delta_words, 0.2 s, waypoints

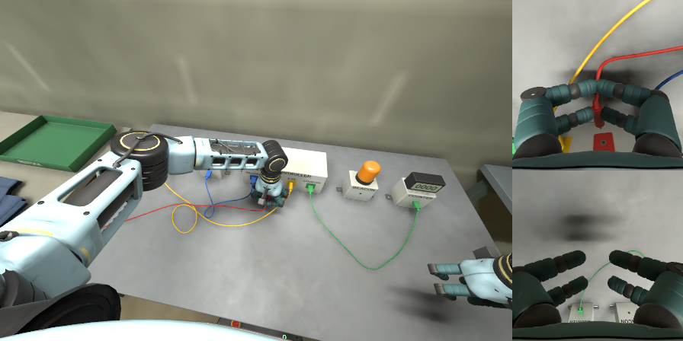R 425 496 72, 0 100 0, -98 0 20, 24, tips 19 -20 109, 19 20 109, -19 20 109, -19 -20 109. L 41 606 357, -1 100 -4, -94 0 35, 0, tips 19 4 110, 19 -6 110, -19 -11 107, -19 11 107. Base. Head 12 50. Camera 637, 0 77 64, 100 0 0

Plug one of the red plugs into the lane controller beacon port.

R right 0 close 1t500501500i500500500m500499500r500500500 L right 6 up 2 away 26 tipaway 0t500482480i500524468m500522476r500479476 B500500500 E499500
